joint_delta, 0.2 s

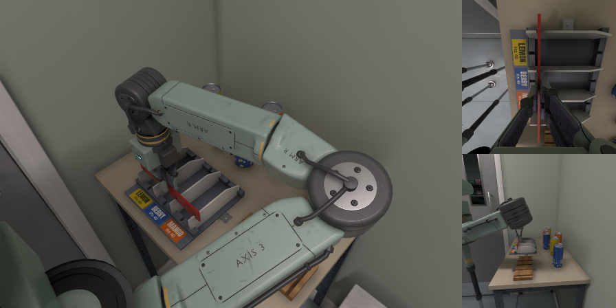R joints 22 108 -75 129 -67 90 15, 466 256 81, 0 0 -100, 100 8 0, 3. Torso joints 576. Base. Camera 290 -186 645, 44 53 -72, 76 -65 -1

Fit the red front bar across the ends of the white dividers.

R500497494503493496501497
